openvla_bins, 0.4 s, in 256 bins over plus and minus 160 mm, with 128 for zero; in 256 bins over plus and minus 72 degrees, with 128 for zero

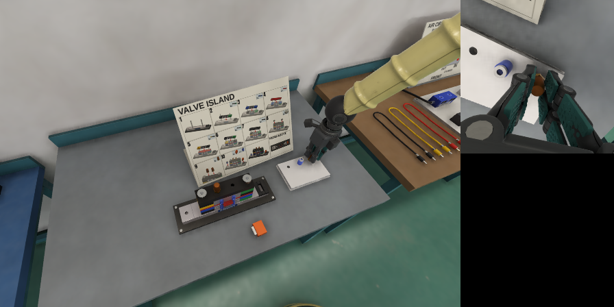R 323 5 804, -3 58 82, 87 -39 30, 16. Base. Camera 1544, 2 -58 -82

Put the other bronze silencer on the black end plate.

126 120 114 128 126 126 0 128 128 128
